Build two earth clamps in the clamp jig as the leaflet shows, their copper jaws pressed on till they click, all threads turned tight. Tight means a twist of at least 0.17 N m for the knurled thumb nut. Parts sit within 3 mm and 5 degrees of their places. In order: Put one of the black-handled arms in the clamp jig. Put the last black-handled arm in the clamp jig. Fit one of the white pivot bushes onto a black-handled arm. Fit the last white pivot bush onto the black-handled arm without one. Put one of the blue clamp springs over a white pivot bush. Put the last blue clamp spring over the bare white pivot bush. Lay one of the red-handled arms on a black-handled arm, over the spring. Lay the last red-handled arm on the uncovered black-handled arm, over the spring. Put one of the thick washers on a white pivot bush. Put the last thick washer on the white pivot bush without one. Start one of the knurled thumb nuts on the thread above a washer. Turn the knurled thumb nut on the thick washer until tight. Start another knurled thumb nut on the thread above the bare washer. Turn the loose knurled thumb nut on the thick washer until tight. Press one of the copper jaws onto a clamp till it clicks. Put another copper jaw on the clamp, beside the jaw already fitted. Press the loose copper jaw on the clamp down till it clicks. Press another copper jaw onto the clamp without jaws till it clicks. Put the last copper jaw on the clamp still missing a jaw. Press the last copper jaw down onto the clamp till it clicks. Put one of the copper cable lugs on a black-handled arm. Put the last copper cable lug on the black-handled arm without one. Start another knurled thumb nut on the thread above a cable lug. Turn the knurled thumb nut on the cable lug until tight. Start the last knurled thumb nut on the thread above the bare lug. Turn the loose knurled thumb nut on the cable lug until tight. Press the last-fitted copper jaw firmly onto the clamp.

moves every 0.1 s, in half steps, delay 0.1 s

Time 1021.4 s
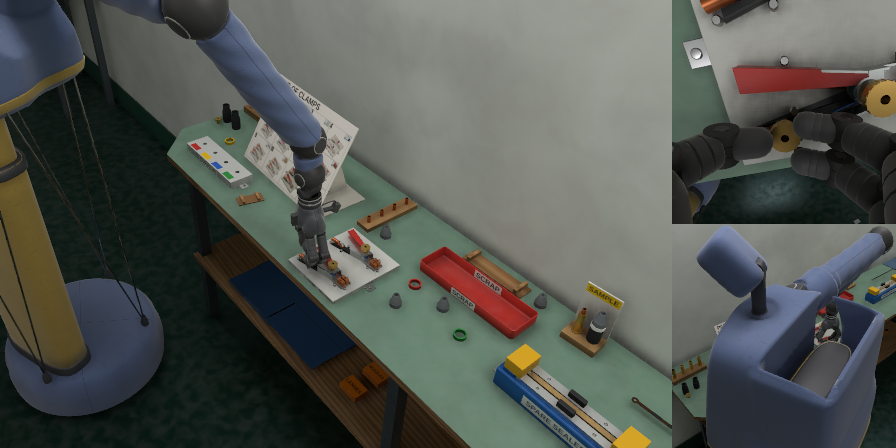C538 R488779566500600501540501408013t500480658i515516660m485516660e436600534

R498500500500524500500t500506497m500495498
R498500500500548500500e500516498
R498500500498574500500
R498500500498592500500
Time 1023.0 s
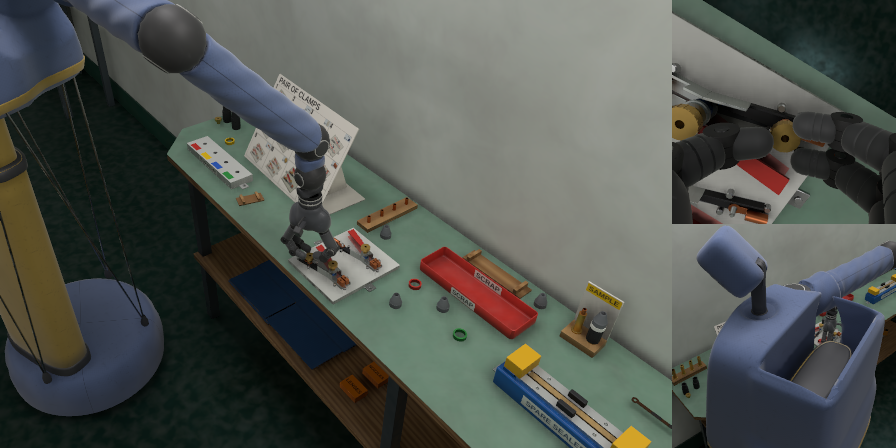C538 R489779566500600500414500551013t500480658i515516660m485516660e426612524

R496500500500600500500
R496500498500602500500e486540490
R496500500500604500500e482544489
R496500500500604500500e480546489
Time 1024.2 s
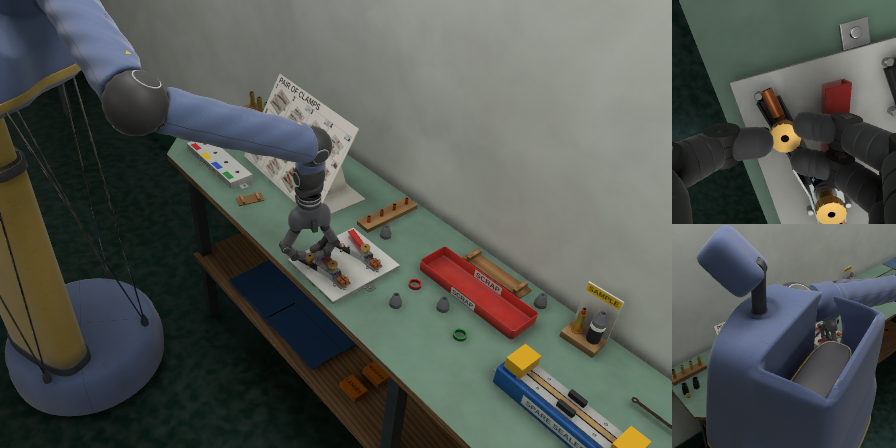C538 R488779566500600501599500516013t500480658i515516660m485516660e406642514

R498502502500600500500e480558505
R498502502500584502500
R498502502500562500500t500504498i500496498m500496498e492538508
R498502502500532500500t500501499i500499499m500499499
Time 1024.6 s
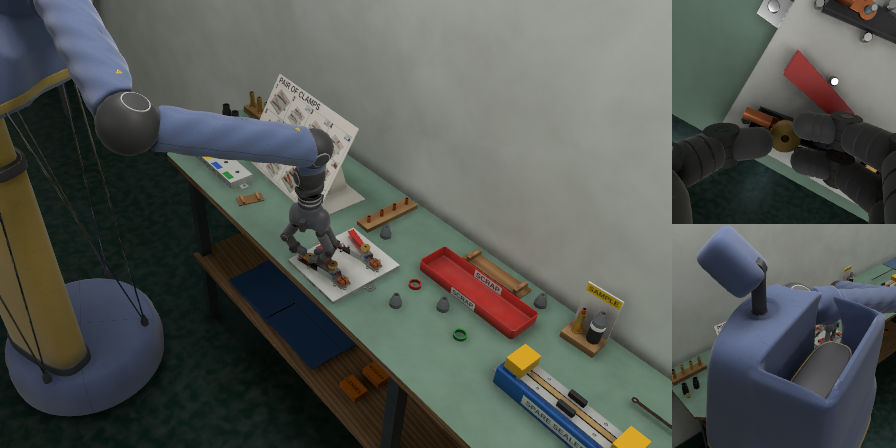C538 R488779566500600501589500454013t500480658i515516660m485516660e402651514

Rt500499500i500501500m500501500
Rt500498500i500502500m500502500
R496500500500496500500t500497501i500503501m500503501
R496498500500476500500
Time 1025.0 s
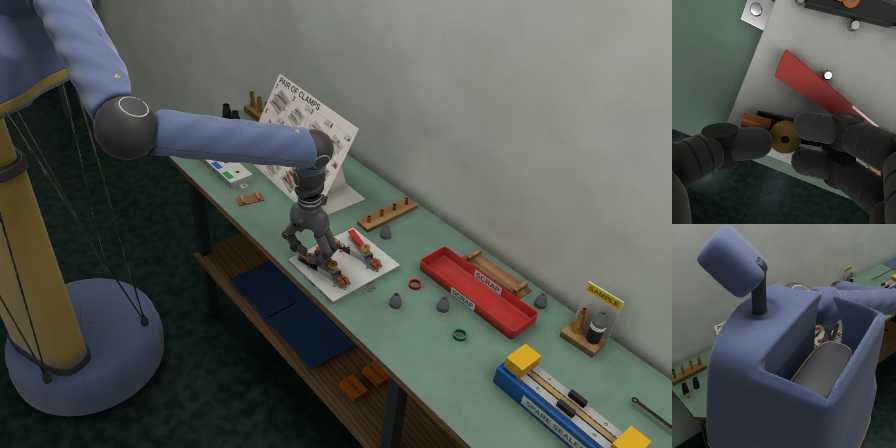C538 R488780566500600501587500451016t500479658i515517660m485517660e401652514

R498496500498452500500e520480505
R498496502500428500500t500501500i500502500m500501500
R498496502500410500500t500501500e532458507
R498496500500400500500
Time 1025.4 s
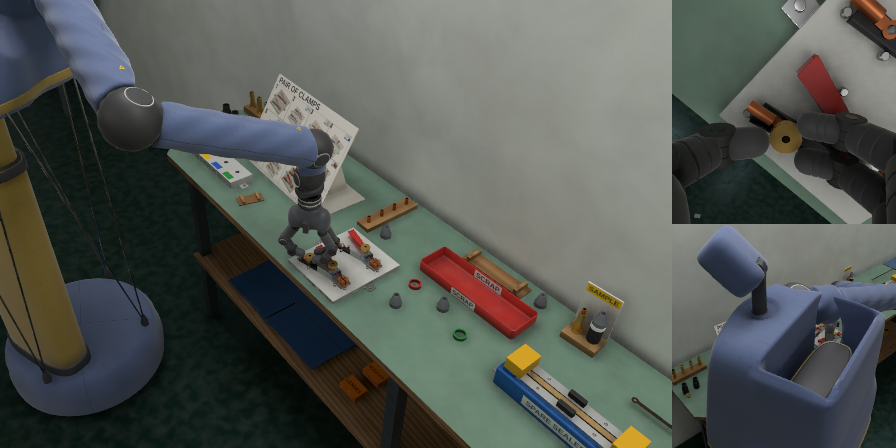C538 R488780566500600500600500501019t500478658i515519660m485519660e405645514

R498496500500398500500e536452511
R498496500500396500500
R500496500502396500500e537454515
R500496500500396500500
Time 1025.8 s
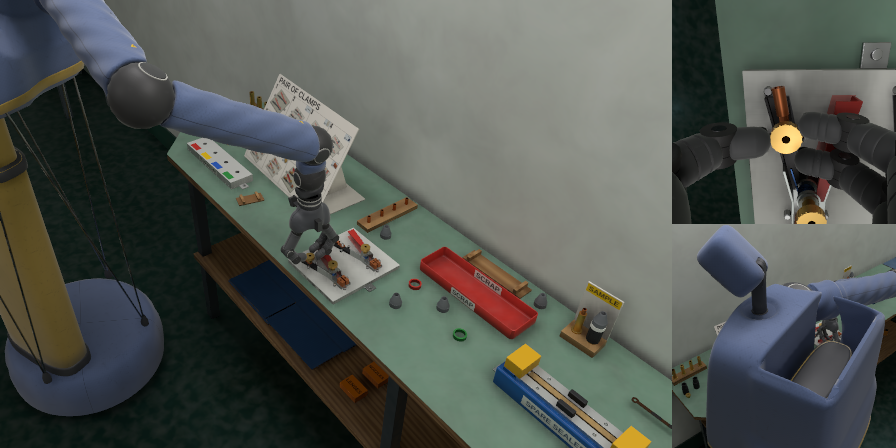C538 R488780565499600500569500573019t500478659i515520660m485520660e412633515

R500496500500398500500e539458521
R498496500500398500500
R498498500500398500500e533462521
R500498502500398500500
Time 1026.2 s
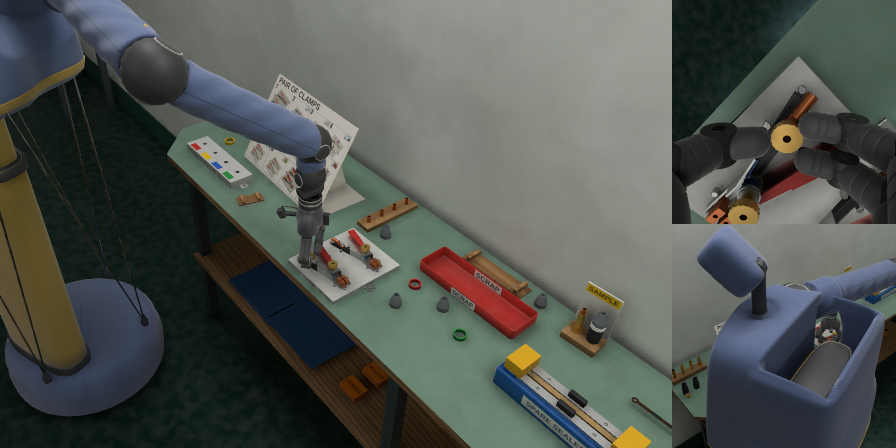C538 R488780565499600500496500600019t500478659i515520660m485520660e419622519

R500496502500400500500e537466527
R498496502500400500500
R498496500500400500500e529476523
R500496502500402500500
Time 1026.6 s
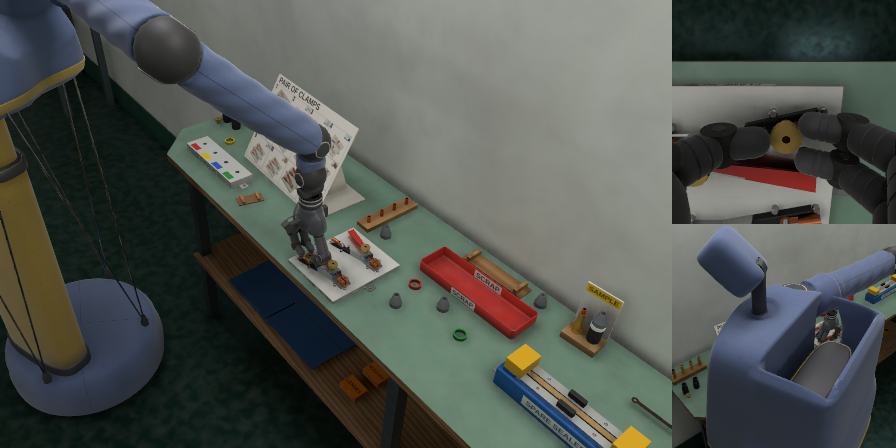C538 R489780565499600499428500569019t500478659i515520660m485520660e425615523

R498496502502402500500e527478523
R498496502500402500500
R498496502500402500500e527482523
R498498502500402500500
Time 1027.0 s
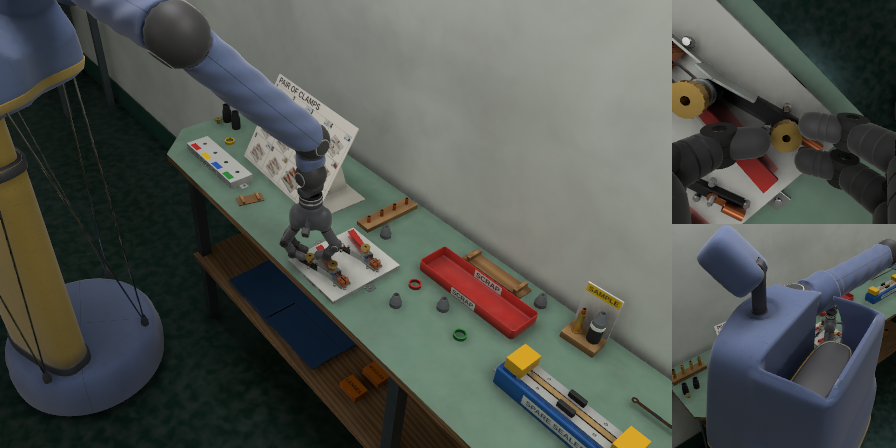C538 R489780566500600499400500500019t500478659i515520660m485520660e429609527

R498498500500402500500e521486519
R496498502500400500500
R498496502500402500500
R496496500500402500500e519488519
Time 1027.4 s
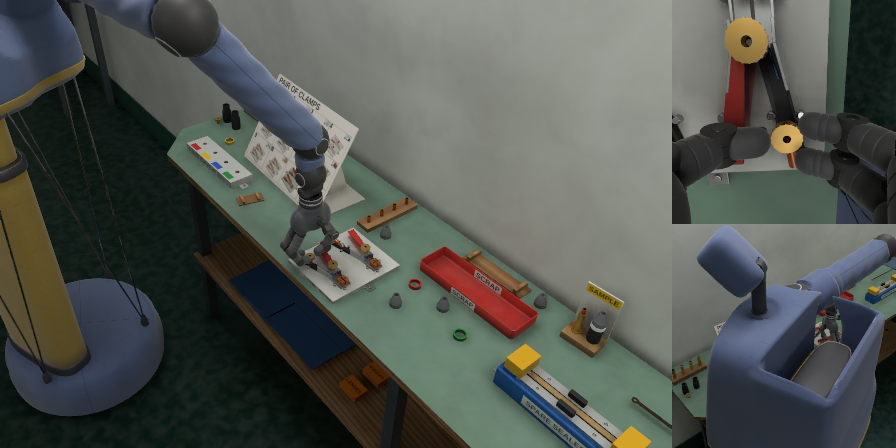C538 R489780566500600499421500438019t500478659i515520660m485520660e432606529

R496496502502402500500
R496496502502404500500e515492516
R496498500500406500500
R498496500500406500500
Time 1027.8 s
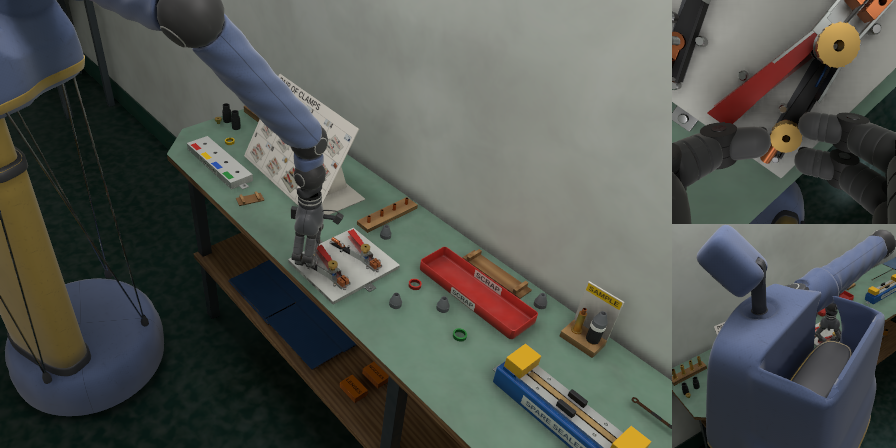C538 R488780566500600500484500401019t500478659i515520660m485520660e434602532

R498496500500406500500t500501500i500499500m500499500e517496519
R496496500500418500500t500505500i500495500m500495500
R496496498500434500500
R498496498500458498500t500505500i500495500m500495500
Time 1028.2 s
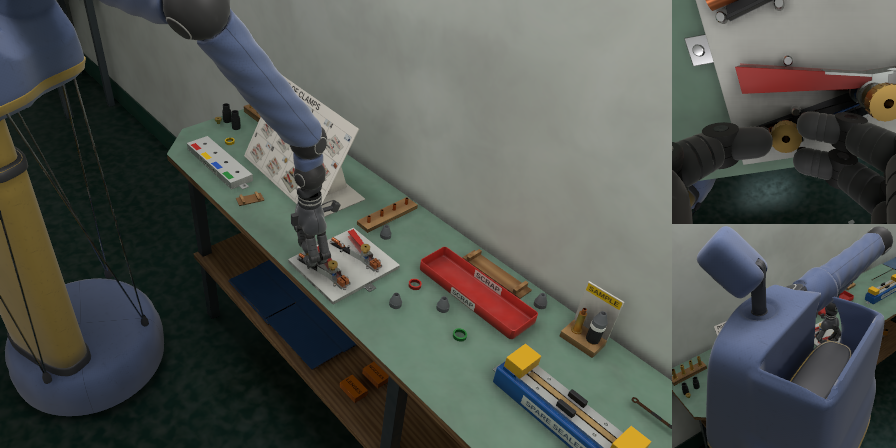C538 R488779566500600500553500415014t500481659i515517660m485517661e437599535

R498498500500482498500t500499500i500495500m500500499
R498498500500496500500t500501499i500498499m500498499
Rt500504497i500497497m500496497
Rt500506496i500496496m500495497
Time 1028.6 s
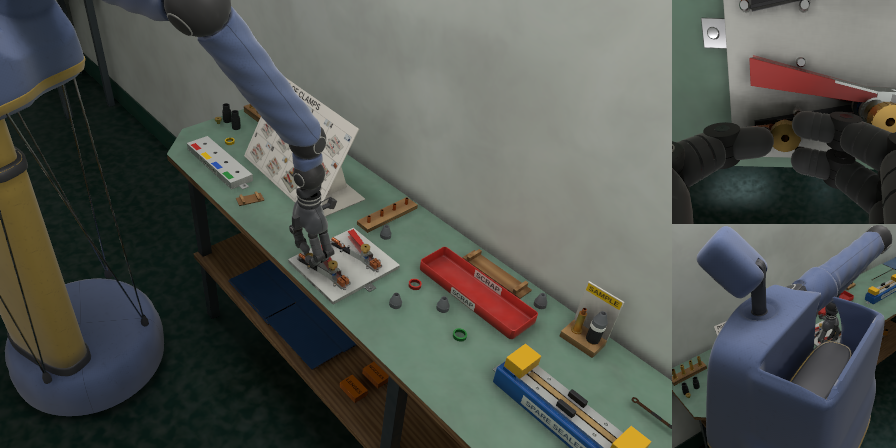C538 R488779566500600500560500420013t500481659i515516660m485517660e437599536

Rt500506497i500496497m500495498
R498498500t500504498i500497498m500496499
R498498500500514500500e502514500
R498498500500538500500
R498498500500562500500
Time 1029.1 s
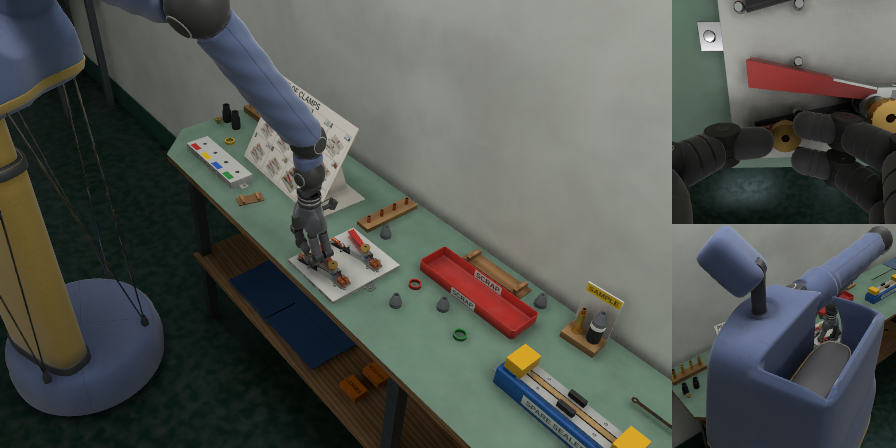C538 R488779566500600500549500413013t500481659i515516660m485517660e436600535

R500498500500582498500
R500498500500592498500t500505497i500496498m500495498e498516496
R498498500500598500500t500506497i500495498
R498498500500598500500e498522496
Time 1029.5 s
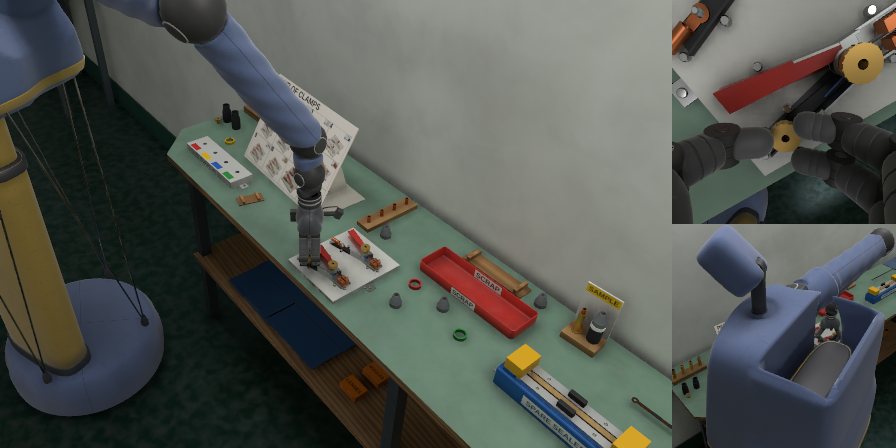C538 R488779566500600500483500401013t500481658i515516660m485517660e435602533

R498498500500598500500
R498498500500598498500e496522494
R498498500500600498500
R498498500500600500500e496524494
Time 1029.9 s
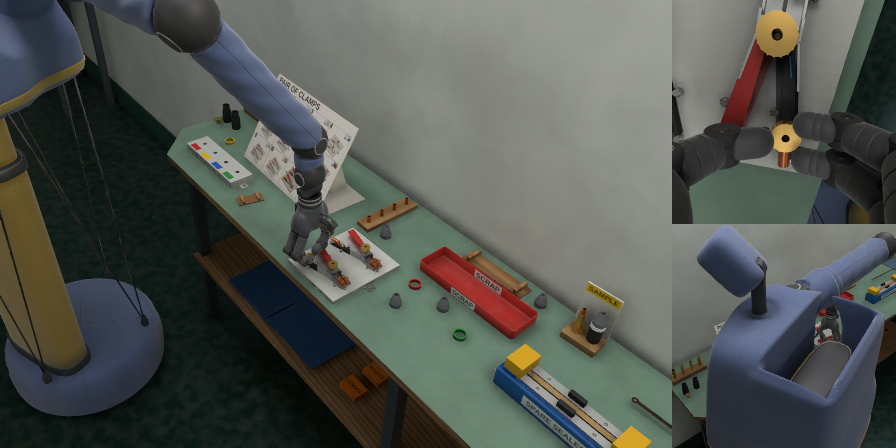C538 R489779566501600500420500441013t500481659i515516660m485517660e432605530

R498498500500598500500
R498498500500598500500e494526492
R498498500500598500500
R498498498500598500500e492530492
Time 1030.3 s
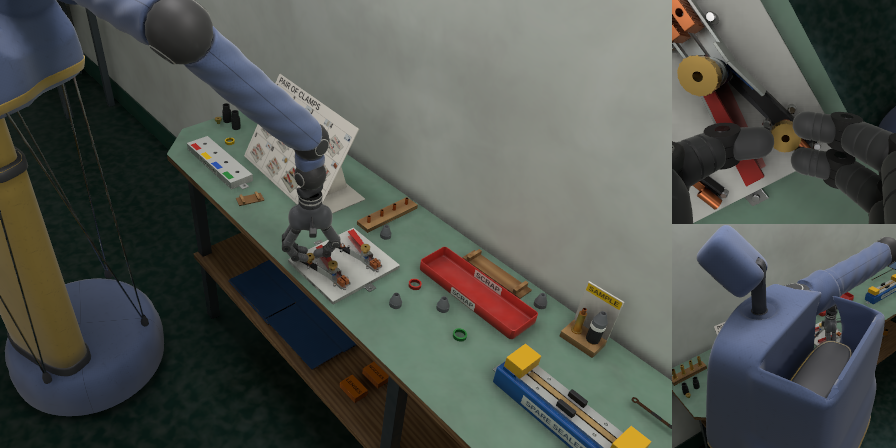C538 R489779566500600500401500512013t500481659i515516660m485517660e428609526

R496500498500598500500
R496500500500600500500e488532490
R496500500500598500500
R498500500500598500500e484534489
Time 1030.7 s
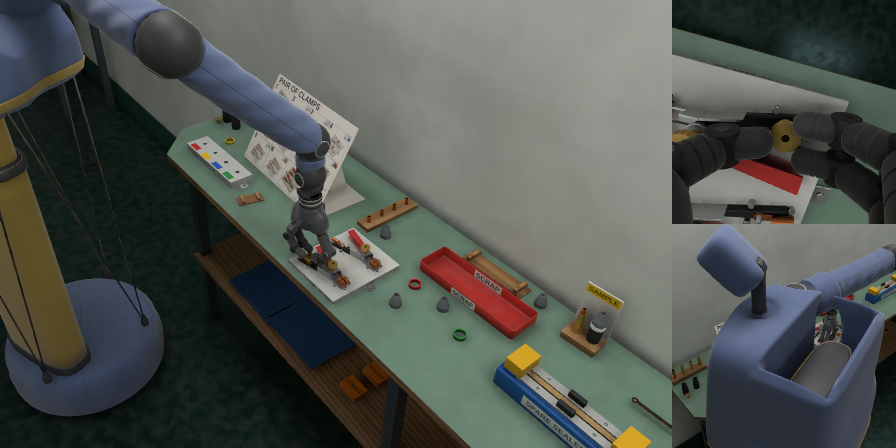C538 R488780565500600500436500577013t500481659i515516660m485517660e424615522

R496500500500600500500
R496500500500600500500e482540489
R496500500500602500500e480546489
R496500500500604500500
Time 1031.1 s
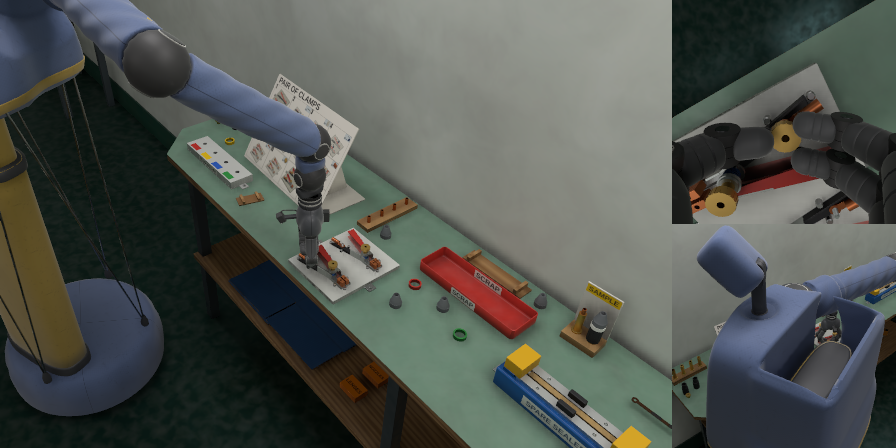C538 R488780565500600500509500600013t500481659i515516660m485517660e417624518

R496500500500604500500e480552493
R496500502498602500500
R496500502500602500500e478554495
R496500502500604500500
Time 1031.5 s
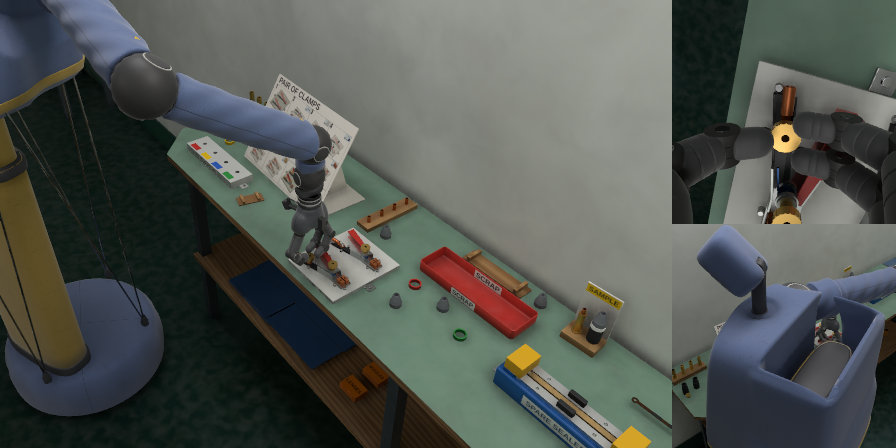C538 R488780566500600500577500563013t500481659i515516660m485517660e411634515

R496500500500604500500e478558499
R498500500500602500500e474560499
R498500500500600500500
R498500500500592500500e484552507
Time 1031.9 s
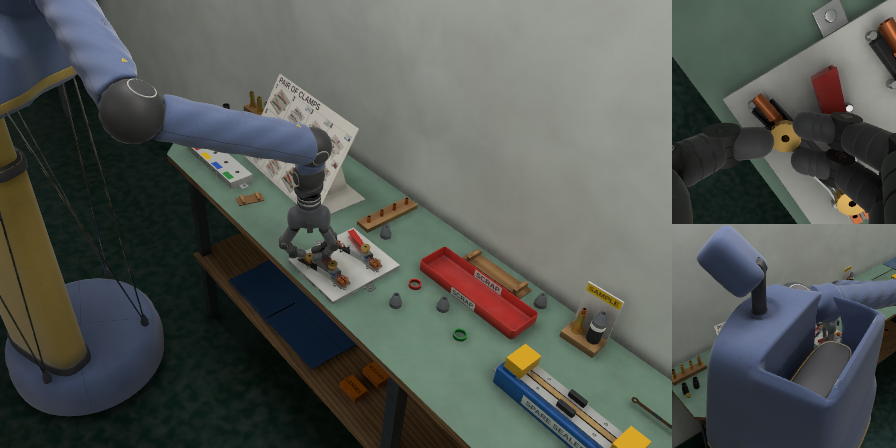C538 R488780566500600501600500499013t500481659i515516660m485517660e406643513

R498500502500574500500
R498500500500552500500t500503498i500497498m500497498
R498500500500524500500t500501500i500499500m500499500
Rt500499500i500501500m500501500
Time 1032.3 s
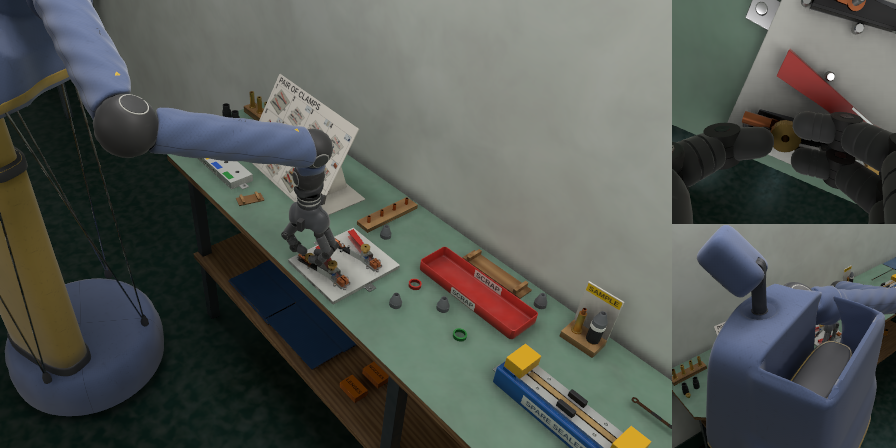C538 R488780566500600501587500451013t500481658i515516660m485517660e402651514

Rt500497500i500503500m500503500
R498500500500490500500e508504506
R498498500500468500500e514492506
R498496500500444500500i500502500
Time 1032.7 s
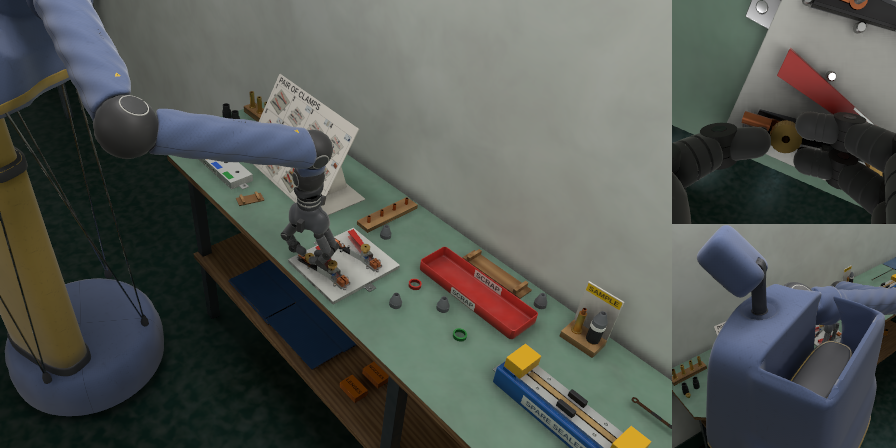C538 R488780566500600501592500461019t500478658i515518660m485519660e402651514

R498496500500422500500m500501500e528462505
R498496500500406500500t500501500
R498496500500400500500e534452509
R500496500500398500500
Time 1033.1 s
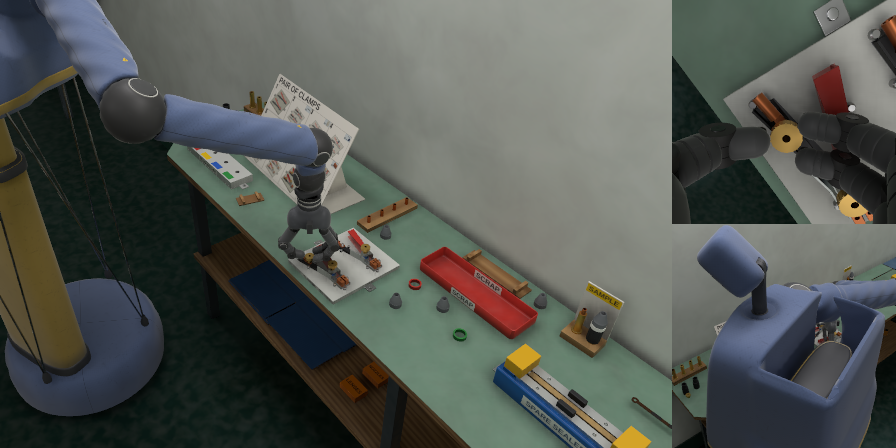C538 R488780566500600501598500518020t500478658i515520660m485520660e406643514

R500498498500396500500e534454513
R500496500500396500500
R500496500500398500500e539452519
R498496500500396500500e535458519
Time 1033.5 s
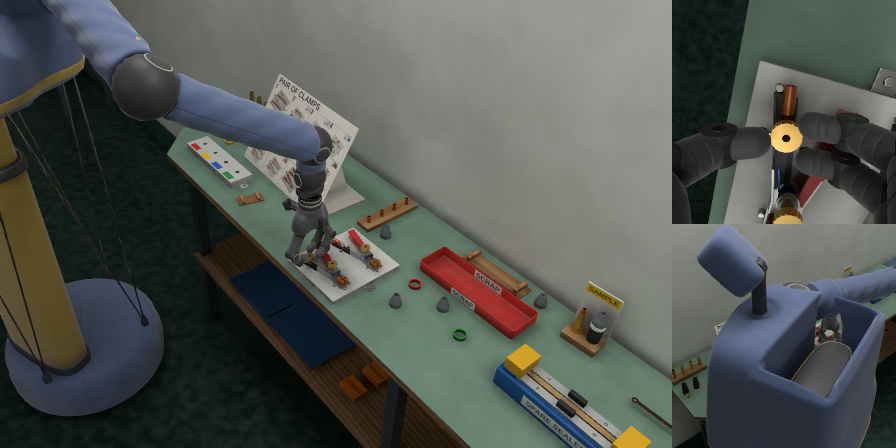C538 R488780565499600500555500583019t500479658i515520660m485520660e413631516

R498498500500398500500
R498498500500398500500e535460523
R500496502500398500500
R500496502500400500500e533466525
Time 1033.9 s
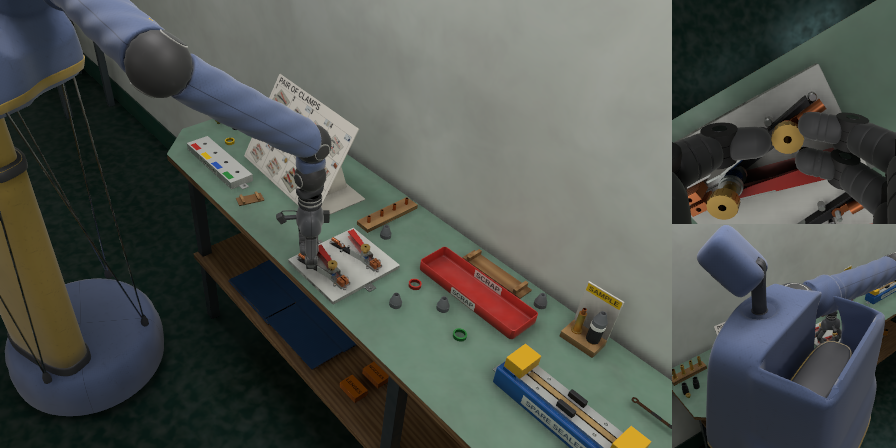C538 R488780565499600499480500598019t500479658i515520660m485520660e420621519

R500496502500402500500
R498498502500402500500e533474527
R498498502500402500500
R498496500500402500500e527482523
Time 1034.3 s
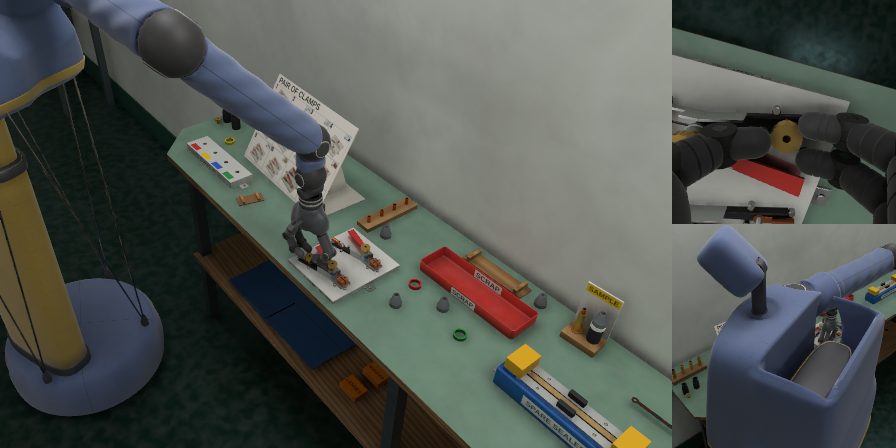C538 R488780565500600499412500548019t500479658i515520660m485520660e427612525

R500496502500402500500
R498498502502400500500e525482523
R496498502500402500500
R498496502500402500500e523488523
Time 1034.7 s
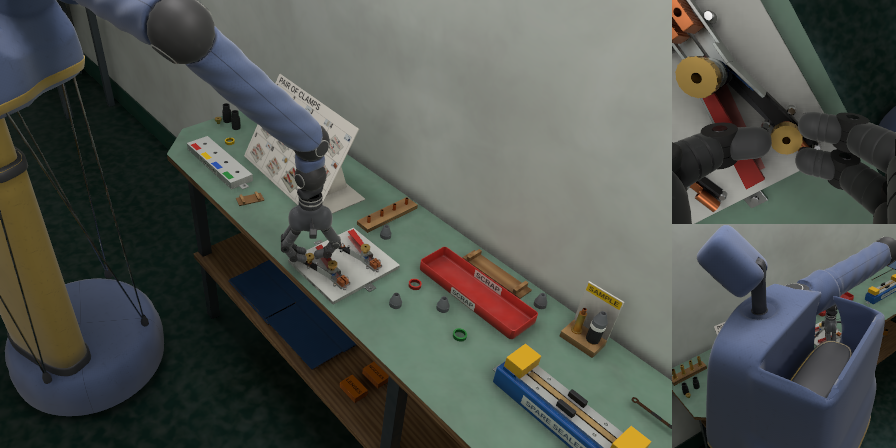C538 R489780566500600499403500475019t500479658i515520660m485520660e431607529

R498496502500400500500
R496496500500402500500e519490519
R496498502500402500500
R496498502500402500500e517494517
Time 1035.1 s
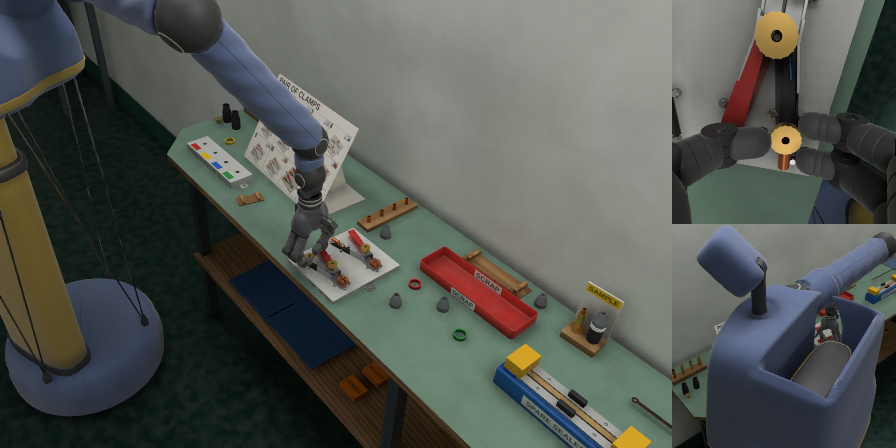C538 R489780566500600499440500420019t500479658i515520660m485520660e433604531

R496498502502404500500
R498496500502406500500
R496496498500406500500e519494521
R496496500500408500500t500503500i500496500m500496500
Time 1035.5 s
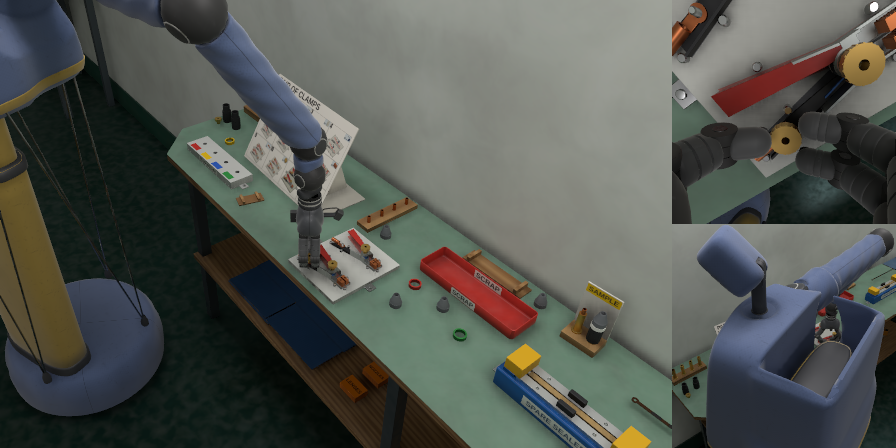C538 R488780566500600500518500402019t500479658i515520660m485520660e436601534

R498496500500422500500t500500501i500495500m500495500e512500514
R498498500500440498500i500495500m500495500
R498498498500466498500t500499500i500495500m500495500
R498498500500488500500i500495500m500500499
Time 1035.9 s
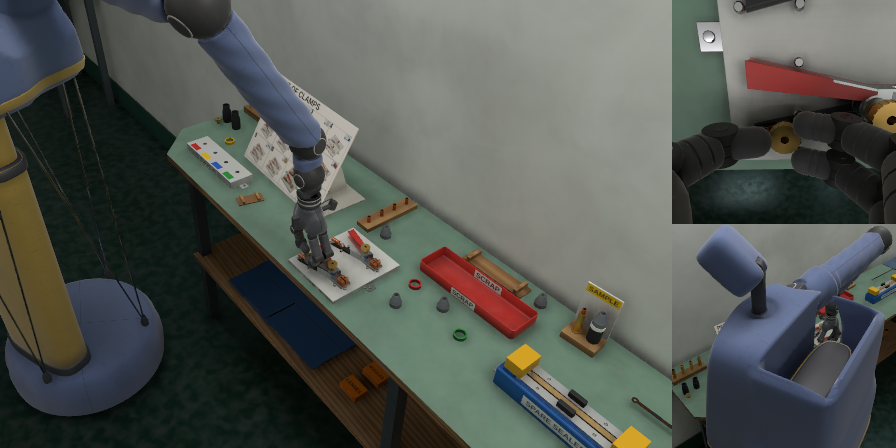C538 R488780566501600500560500420015t500479659i515515660m485516661e437599536

R498498500t500502499i500499499m500499499
Rt500505498i500498498m500498498
Rt500507497i500497497m500496498
Rt500506497
R498498500500502500500t500505498
R498498500500522500500
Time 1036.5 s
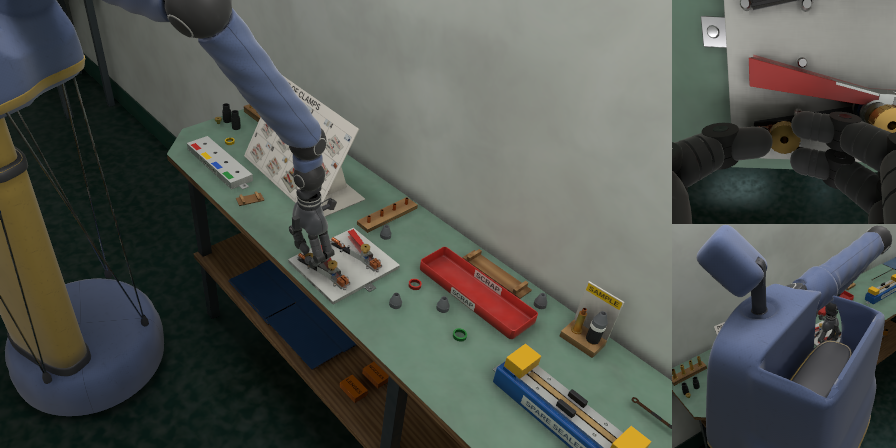C538 R488780566500600500561500421014t500480658i515515660m485516660e437599536

R498498500500546500500m500495498
R498498500500568500500e500518498
R498498500500584500500t500506497i500495497
R498498500500594498500
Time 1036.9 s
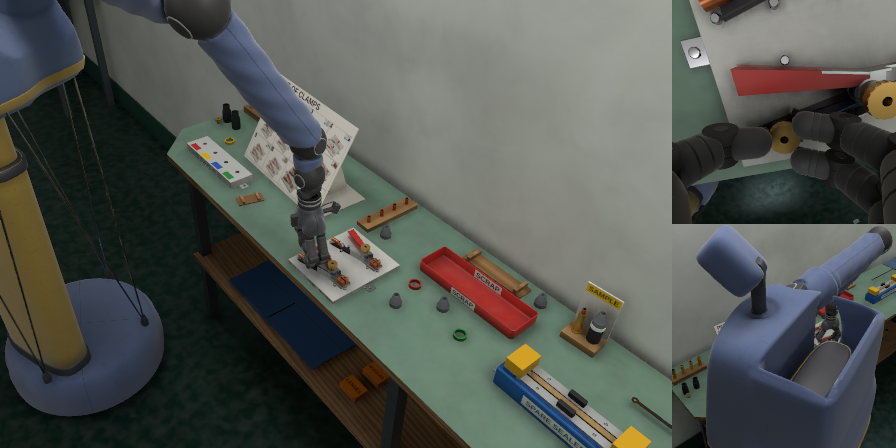C538 R488780566500600500525500403014t500480658i515515660m485516660e436601534

R498498500500596498500e498520496
R500498500500596500500t500505498
R500498500500596500500e498522496
R498498500500598500500
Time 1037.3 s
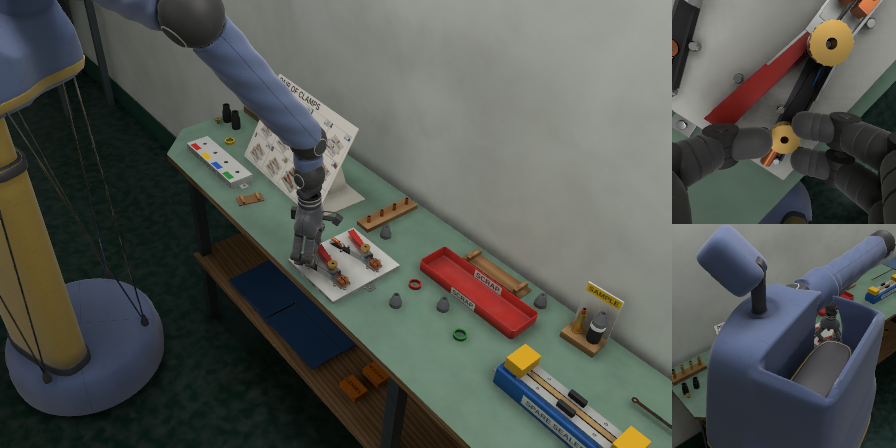C538 R488780566500600500453500411014t500480658i515515660m485516660e433604531

R498498500500600498500e494522492
R498498498500598500500
R498498498500598500500e496522494
R498498498500598500500
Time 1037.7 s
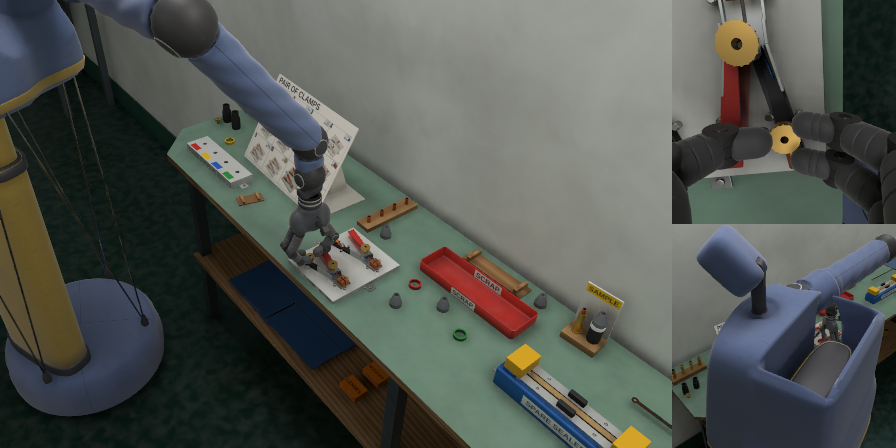C538 R489780566500600500405500468014t500480658i515515660m485516660e430607528

R498498500500598500500e494526494
R498498500498600500500
R498498500500600500500e490532490
R496498498500598500500
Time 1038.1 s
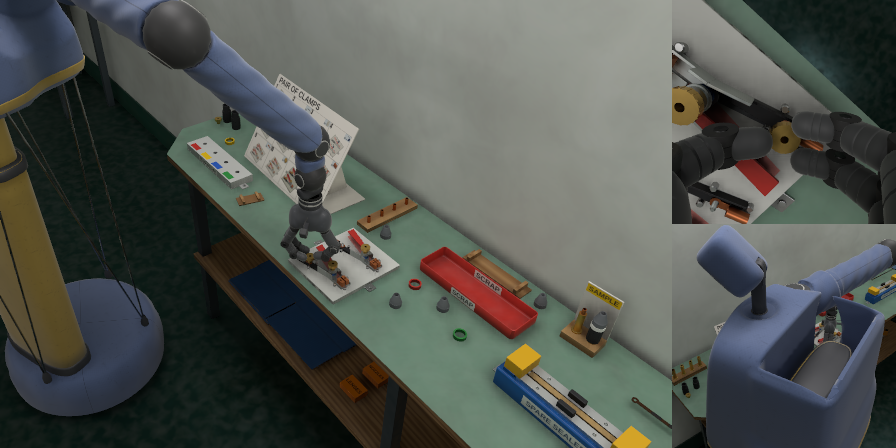C538 R489780566500600499406500534014t500480658i515515660m485516660e428611526

R496498498500598500500e486536488
R498498500500600500500
R498498498500600500500e486538490
R498500500498600500500
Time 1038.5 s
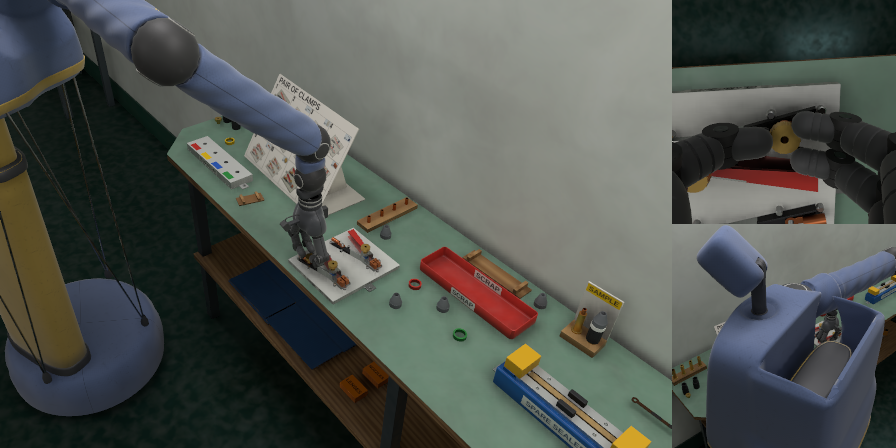C538 R488780565499600500456500590014t500480658i515515660m485516660e423617521

R496500500498604500500e482546491
R496500500500604500500
R496500500500604500500e472550487
R496500500500602500500
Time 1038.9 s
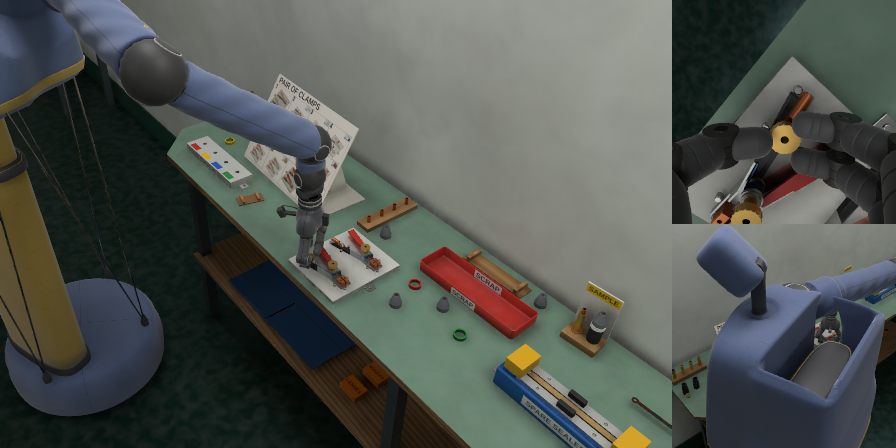C538 R488780565500600500542500591014t500480658i515515660m485517660e415629516

R496500500500602500500i500494497m500494497e478554495
R496500500500604500500
R496500500500604500500e474560497
R496500500500602500500
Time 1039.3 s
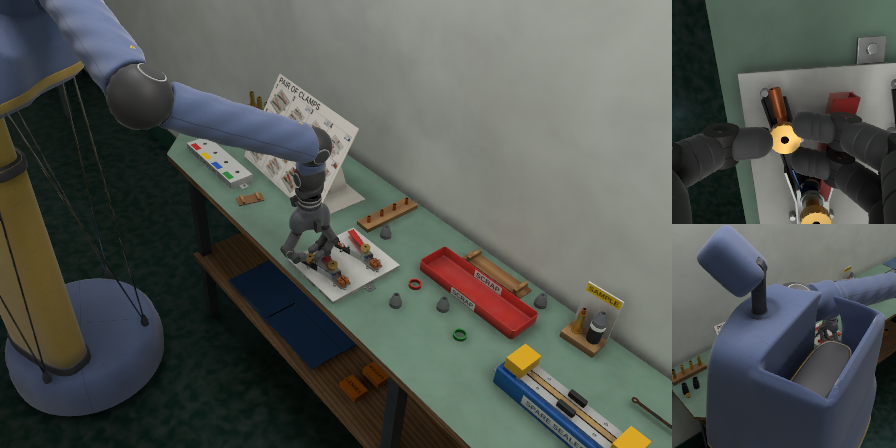C538 R488780566500600501594500534014t500480658i515515660m485517660e408640514

R494500500500600500500e478558503
R494500502500588500500
R494500502500570500500e488542506
R496500500500546500500t500502499i500497498m500497498
